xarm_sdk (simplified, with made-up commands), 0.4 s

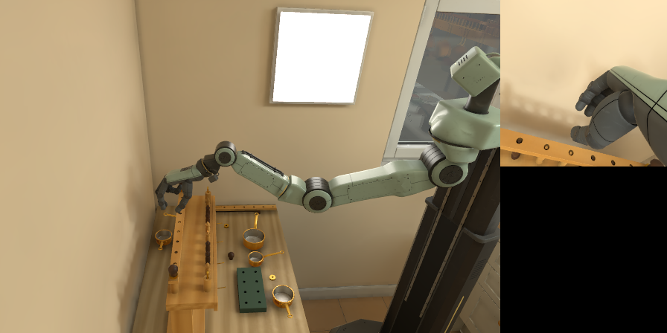R 889 -325 392, 30 8 -95, 86 -45 23, 29, tips 19 32 149, 31 80 150, 8 81 150, -13 49 80. Base. Camera 1046 685 1147, -34 -79 -51, -93 37 5
arm.set_servo_cartesian([889.1, -325.3, 392.5, 166.2, -11.7, 65.1])
arm.set_gripper_position(214)
arm.move_thumb(19.2, 32.3, 149.0)
arm.move_index(31.0, 80.1, 150.0)
arm.move_middle(8.2, 80.7, 149.9)
arm.move_ring(-13.4, 48.5, 79.7)
base.move(0.0, 0.0, 0.0)

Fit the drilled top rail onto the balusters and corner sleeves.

arm.set_servo_cartesian([886.0, -326.3, 395.3, 166.0, -12.0, 65.2])
arm.set_gripper_position(215)
arm.move_thumb(19.3, 32.2, 149.0)
arm.move_middle(8.2, 81.3, 150.0)
arm.move_ring(-13.4, 48.7, 79.7)
base.move(-89.9, 7.8, -10.2)
